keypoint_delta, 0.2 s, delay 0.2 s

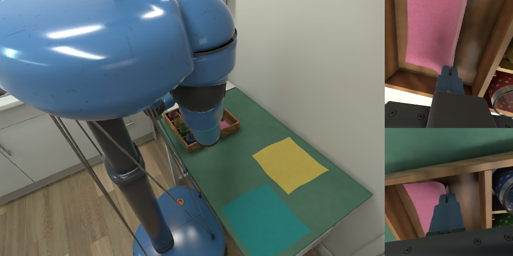R 75 861 857, 10 99 5, -87 12 -48, 2. L -22 861 1032, 11 99 6, -87 12 -48, 2. Base. Camera 920, -5 71 70, 100 7 0

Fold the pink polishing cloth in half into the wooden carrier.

R489520494494502496501500500 L490520494493500496500500500 B500500500
